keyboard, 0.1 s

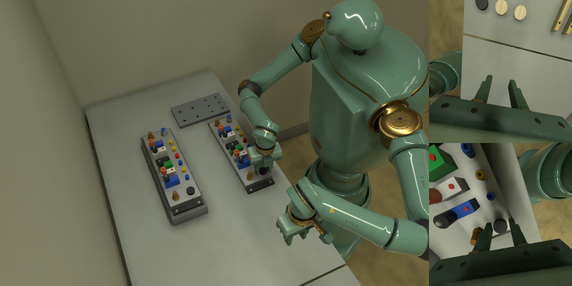R 121 1071 795, 0 100 0, 98 0 20, 36. L 175 938 461, 0 100 0, -92 0 -39, 36. Camera 1920, -4 75 66, 100 5 0

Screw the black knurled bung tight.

R> d1 f1
